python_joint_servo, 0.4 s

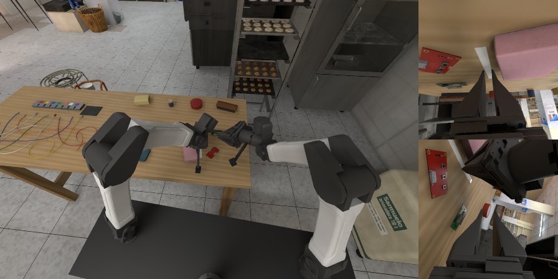R joints 26 29 116 -33 57 74, 466 39 90, 46 83 -31, 10 30 95, 17. L joints 30 20 113 15 116 35, 455 128 13, 64 14 -76, -21 98 0, 11. Camera 27 12 648, 59 10 -80, 16 -99 0
right.servo_j([0.450, 0.511, 2.024, -0.583, 0.994, 1.294])
right.gripper.move(0.017)
left.servo_j([0.532, 0.355, 1.969, 0.255, 2.029, 0.610])
left.gripper.move(0.011)

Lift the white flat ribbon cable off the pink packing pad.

left.servo_j([0.528, 0.307, 1.932, 0.316, 2.029, 0.610])
